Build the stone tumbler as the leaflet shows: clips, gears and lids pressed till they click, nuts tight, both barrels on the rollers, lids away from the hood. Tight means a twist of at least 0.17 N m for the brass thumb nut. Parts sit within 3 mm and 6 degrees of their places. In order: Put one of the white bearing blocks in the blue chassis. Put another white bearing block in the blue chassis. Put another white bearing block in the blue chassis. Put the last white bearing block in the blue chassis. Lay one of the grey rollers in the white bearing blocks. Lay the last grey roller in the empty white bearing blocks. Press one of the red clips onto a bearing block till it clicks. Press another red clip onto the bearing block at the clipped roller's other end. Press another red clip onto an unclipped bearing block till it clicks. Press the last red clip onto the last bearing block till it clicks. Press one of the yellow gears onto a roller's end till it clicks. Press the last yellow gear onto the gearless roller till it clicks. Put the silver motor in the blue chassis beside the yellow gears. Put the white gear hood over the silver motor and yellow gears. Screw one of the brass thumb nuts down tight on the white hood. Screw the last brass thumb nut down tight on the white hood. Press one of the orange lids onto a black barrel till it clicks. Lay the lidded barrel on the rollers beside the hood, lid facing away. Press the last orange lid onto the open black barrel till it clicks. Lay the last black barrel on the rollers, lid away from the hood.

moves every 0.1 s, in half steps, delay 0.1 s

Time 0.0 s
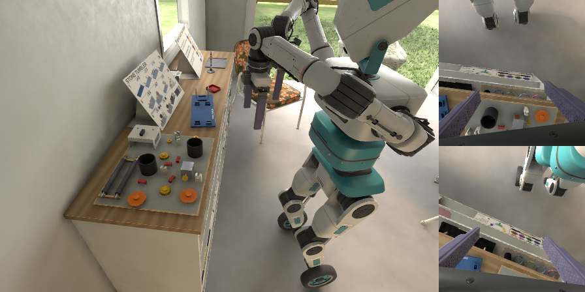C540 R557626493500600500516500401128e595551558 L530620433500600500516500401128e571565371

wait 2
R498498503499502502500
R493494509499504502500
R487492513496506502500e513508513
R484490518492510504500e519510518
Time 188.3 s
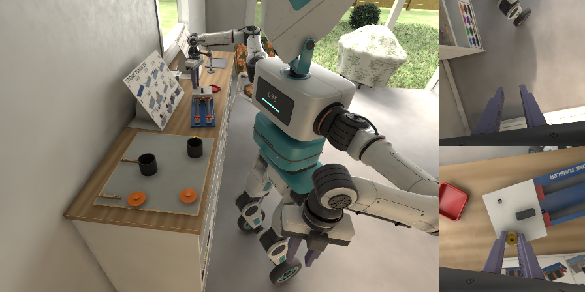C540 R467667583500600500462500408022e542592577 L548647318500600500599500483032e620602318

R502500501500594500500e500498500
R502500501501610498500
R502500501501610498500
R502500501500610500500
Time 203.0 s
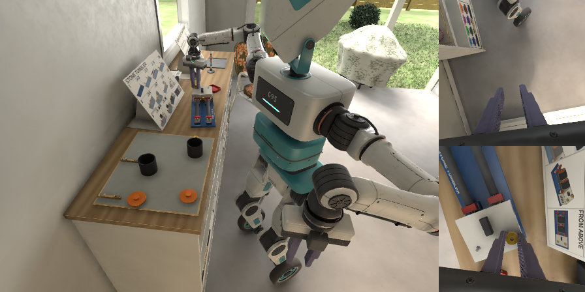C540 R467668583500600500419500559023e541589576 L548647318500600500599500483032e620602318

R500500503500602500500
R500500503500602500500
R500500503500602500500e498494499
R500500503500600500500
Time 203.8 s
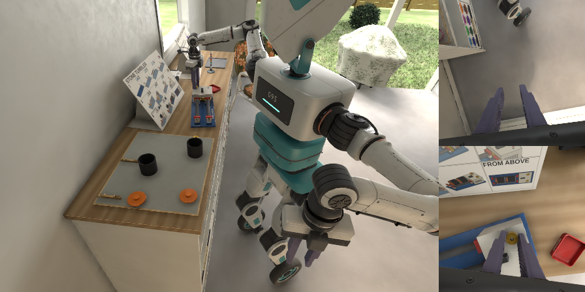C540 R467668583500600499556501583023e540584575 L548647318500600500599500483032e620602318

R500498503501602498500
R500498503502600501500e500490497
R500500503502594501500
R500498503500560500500
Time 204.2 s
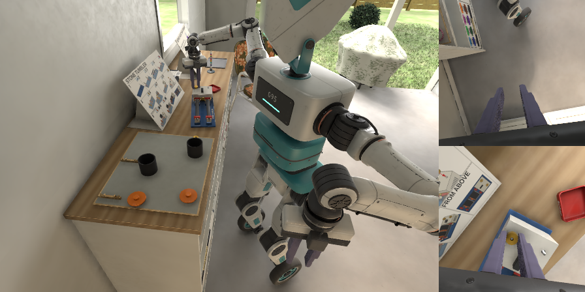C540 R467668583500600500598500522022e540582574 L548647318500600500599500483032e620602318

R500498503501522498500
hold
hold
R500498503500502500511
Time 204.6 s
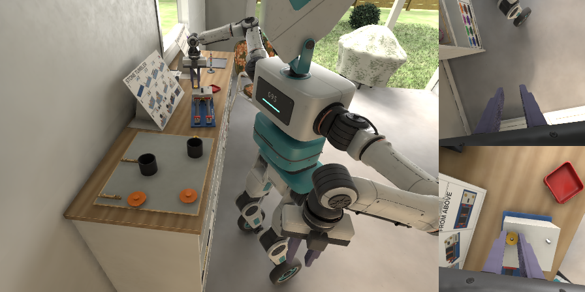C540 R467668583500600500600500504022e539581574 L548647318500600500599500483032e620602318

hold
hold
hold
hold
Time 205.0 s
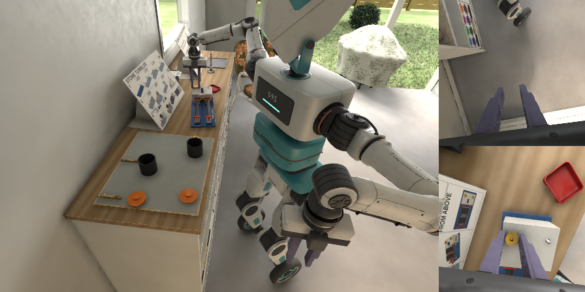C540 R468667584500600500600500504033e540581574 L548647318500600500599500483032e620602318

hold
R500498500
R500482500
R501464498500498500500
R501450493500496500500
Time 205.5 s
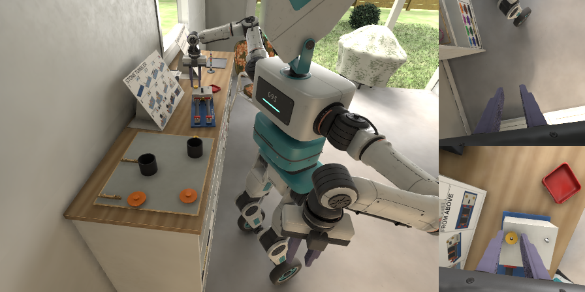C540 R468663584500600500600500504033e540580574 L548647318500600500599500483032e620602318

R501446483500492500500
R503460464500482500500e511496499
R503480447500474500500
R503492434500468500500
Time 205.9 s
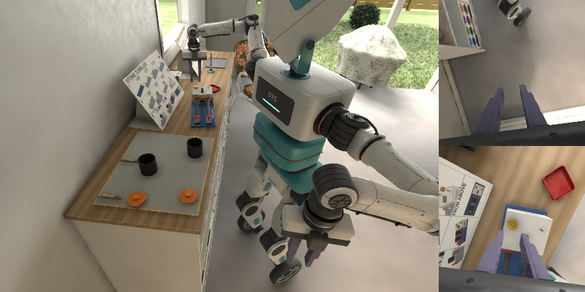C540 R468655576500600500599500516033e543579573 L548647318500600500599500483032e620602318

R504500427500464500500
R505502425498462499500
R505504425498462499500
R503504424498462499500
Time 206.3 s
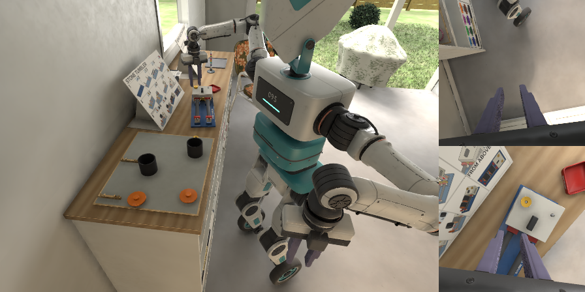C540 R469655560500600501590500544033e542578573 L548647318500600500599500483032e620602318

R503504424498464499500e485516506
R505504425499464502500
R505506425499462502500
R505506425498462499500
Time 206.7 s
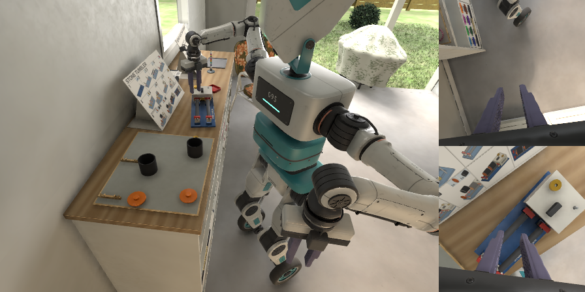C540 R470656544499600501574500567033e539581574 L548647318500600500599500483032e620602318

R503508424498464499500
R503508424498464499500
R505508425498464499500
R505510425500462500500
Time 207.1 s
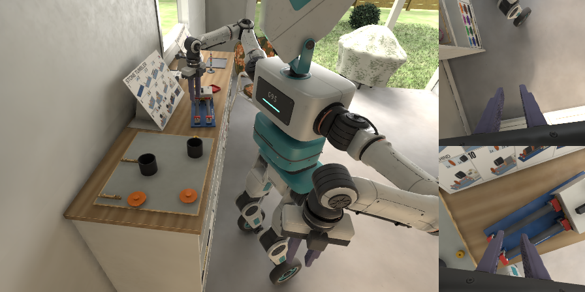C540 R471658527500600500553500585033e529585574 L548647318500600500599500483032e620602318

R505512425500462500500
R505512425498464499500
R504514427498464499500
R504518427499464502500
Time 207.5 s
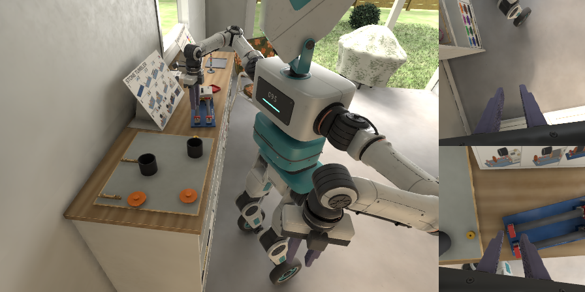C540 R472660511500600501526499596033e514595572 L548647318500600500599500483032e620602318

R504520427499462502505
R505522428498462499500
R504526430498464499500
R505532435500464500500
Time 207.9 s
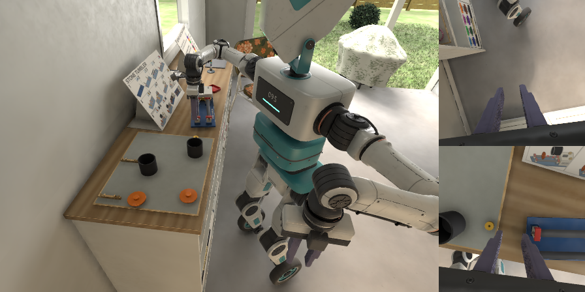C540 R473665495500600500498500600038e499610564 L548647318500600500599500483032e620602318

R505538441500462500500e450550456
R503544454500464500500
R500546467499466502500
R501542483499470502500
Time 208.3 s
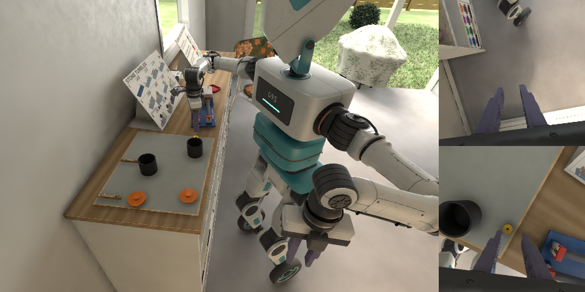C540 R474675484500600500471500596038e490619556 L548647318500600500599500483032e620603318

R501532493500476500500
R501518498
hold
hold
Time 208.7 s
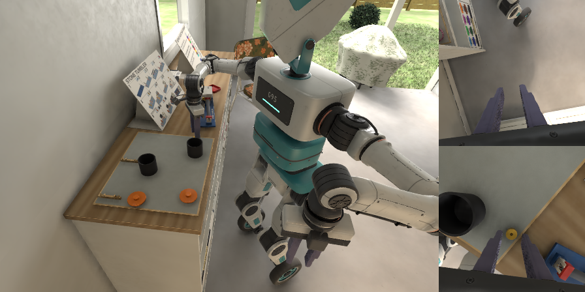C540 R474679484500600501460499592038e490621556 L548647318500600500599500483032e620602318

hold
hold
R498514499
R498526499
R500530500
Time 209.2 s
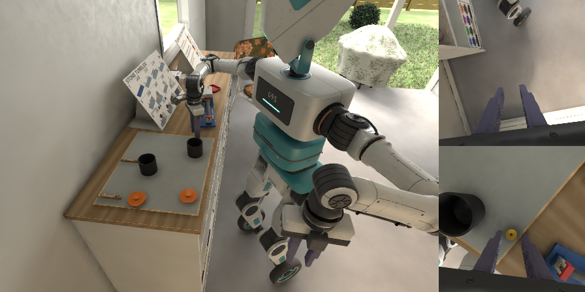C540 R474681483500600500461500592038e491622556 L548647318500600500599500483032e620602318

R501526498
R501516498
hold
R499500502
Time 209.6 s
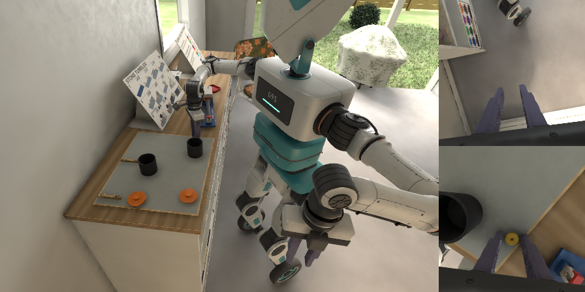C540 R474686483500600501461500592038e491623556 L548647318500600500599500483032e620602318

R499500502500498500462
hold
hold
hold
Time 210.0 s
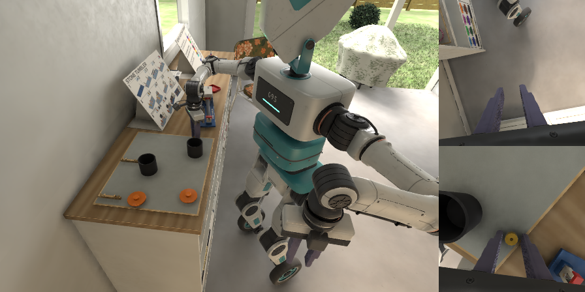C540 R474686483500600500460500592024e491623556 L548647318500600500599500483032e620602318

hold
hold
R502482504499498502500
R501462511499494502500
R504450528500484500500
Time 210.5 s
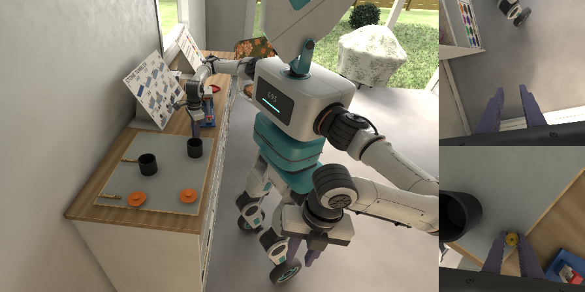C540 R474683484499600500459500591023e492620557 L548647318500600500599500483032e620602318

R504446546501474498500
R508448562500470497500
R509456573500466497500
R510466579500464500500
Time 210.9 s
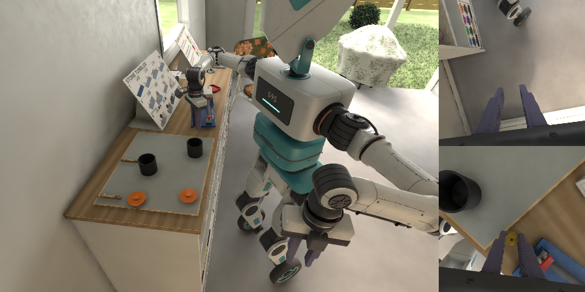C540 R475672495500600500442500581023e503606567 L548647318500600500599500483032e620602318

R510472581500464500500
R511476584500466500500
R512478585501466498500
R511482587501464498500e592444508
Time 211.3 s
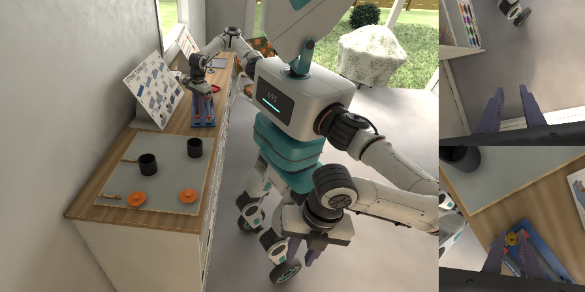C540 R477666513500600500422500563023e524586574 L548647318500600500599500483032e620602318

R508486587502464501500e589460503
R511488587502464501500e580472499
R511488587501464498500
R510490589501464498500
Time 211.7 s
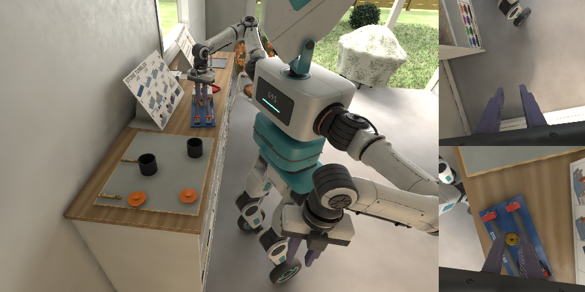C540 R480663532500600500408500540023e542579574 L548647318500600500599500483032e620602318

R511492587501464498500
R513492588503464500500
R513492588502464501500
R511494587500464500500
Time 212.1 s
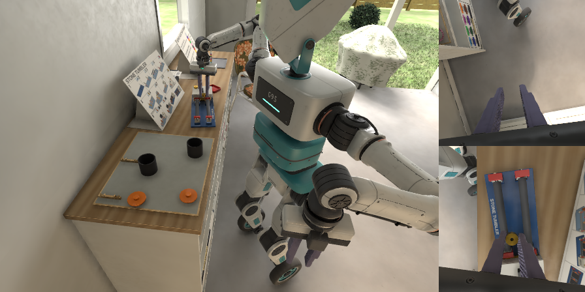C540 R482661552500600500401500514023e554578572 L548647318500600500599500483032e620602318

R510494589501464498500
R510496589503462500500
R511498587503464500500e519518502
R510502579503464500500e512520504
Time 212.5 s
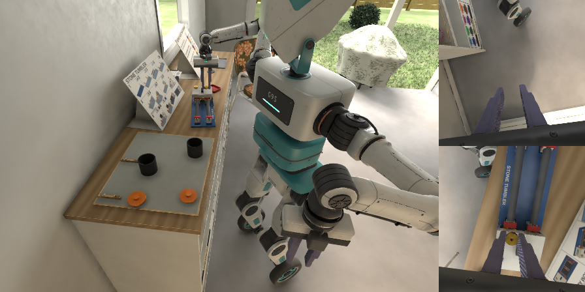C540 R484660571500600500401500486023e559581572 L548647318500600500599500483032e620603318

R507506569500466500500
R506512548501472498500
R503514525503478500500
R500510510502486501500
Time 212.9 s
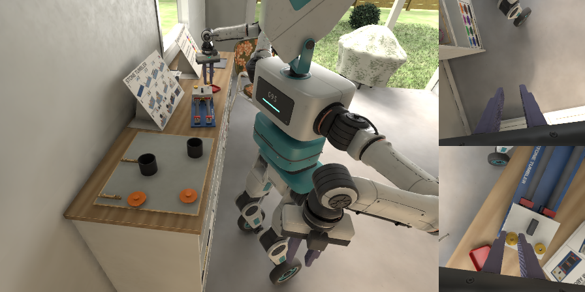C540 R486662584501600500407501464023e559583573 L548647318500600500599500483032e620602318

hold
hold
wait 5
R501498498
hold
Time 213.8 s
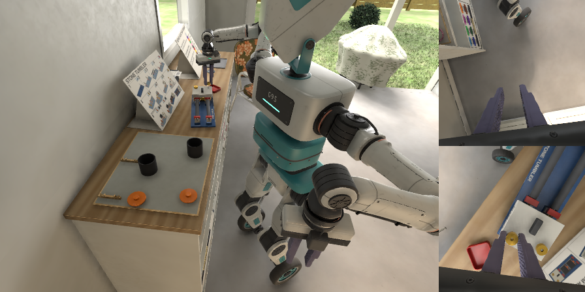C540 R486663585500600500408500460023e559583573 L548647318500600500599500483032e620602318

hold
hold
R500504500
R500508500
R498514499
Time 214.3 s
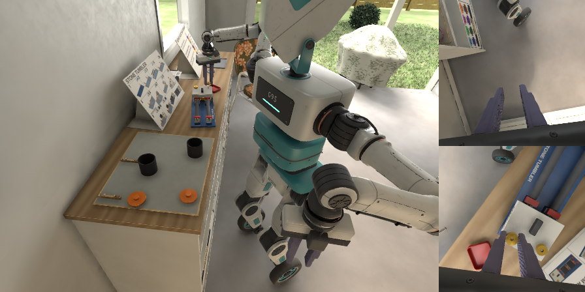C540 R486663585500600500408500460023e559583573 L548647318500600500599500483032e620602318

R498518499
R500518500
R502516501
R500510500
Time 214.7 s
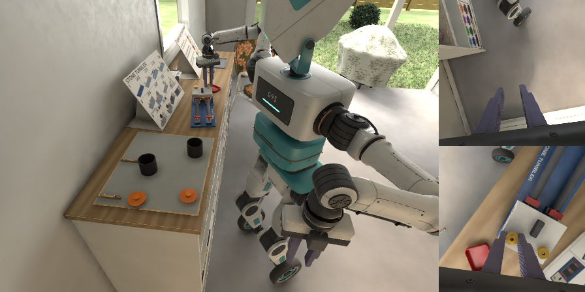C540 R486667585500600500408500460023e559584573 L548647318500600500599500483032e620602318

hold
hold
R500502500500544500500
R500502500500588500500
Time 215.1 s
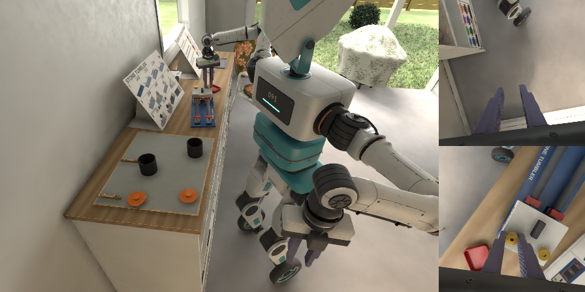C540 R486667585500600500407500464023e558583573 L548647318500600500599500483032e620602318

R500502500500604500500e494490498
R500502500500604500500
R500502500500604500500
R500502500500604500500
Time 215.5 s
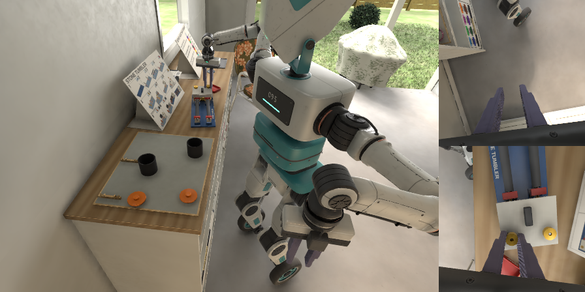C540 R486667585500600500408500540022e557580572 L548647318500600500599500483032e620602318

R500502500500604500500
R500502500500604500500e494484495
R500500500500606500500
R500500500500606500500
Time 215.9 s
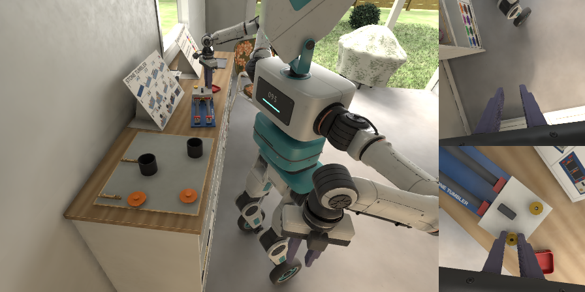C540 R486667585500600500464500593022e555575571 L548647318500600500599500483032e620603318

R500500500500604500500
R500500500500604500500e491480493
R500500500500604500500
R500500500500604500500
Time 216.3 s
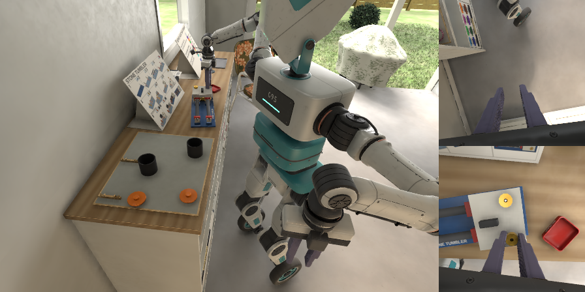C540 R486667585500600500542500591022e553570569 L548647318500600500599500483032e620603318

R500500500500604500500
R500500500500604500500e486476489
R500500500500604500500
R500500500500604500500
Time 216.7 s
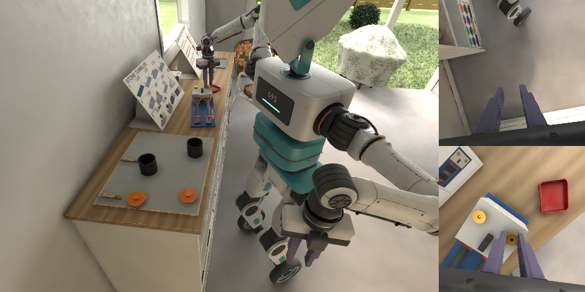C540 R486667585500600500594500534022e549564566 L548647318500600500599500483032e620602318

R500500500500604500500
R500500500500604500500e477474484
R500500500500604500500
R500500500500604500500
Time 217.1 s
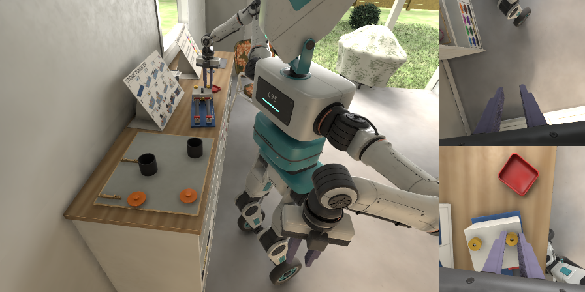C540 R486667585500600500586500448022e544558562 L548647318500600500599500483032e620602318

R500500500500604500500e470474479
R500500500500598500510
R500500500500562500509
R500500500501522498500
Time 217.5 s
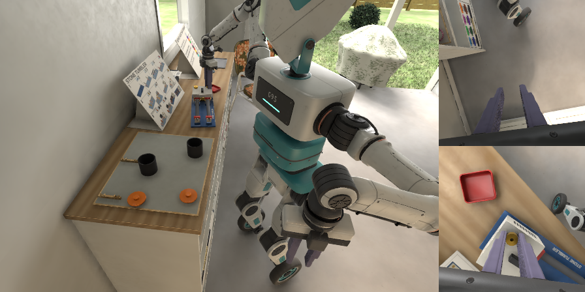C540 R486667585500600500538500408022e538553558 L548647318500600500599500483032e620602318

hold
hold
hold
hold
hold
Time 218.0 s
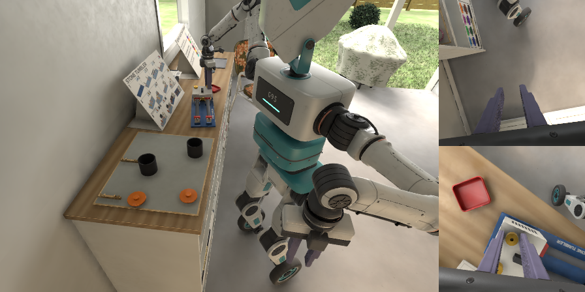C540 R486667585500600500534500406031e538553558 L548647318500600500599500483032e620602318

R500500500500454500500
R500500500500408500500e534528524
R500500500497392500500
R500500500498390499500
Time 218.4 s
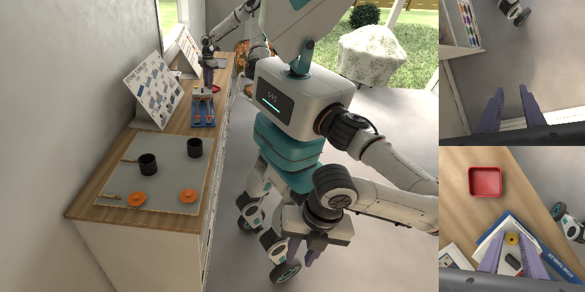C540 R486667585500600499584500446031e543558562 L548647318500600500599500483032e620602318

R500502500500390500500
R500500500502392501500
R502500501500392500500e528532519
R502500501500390500500
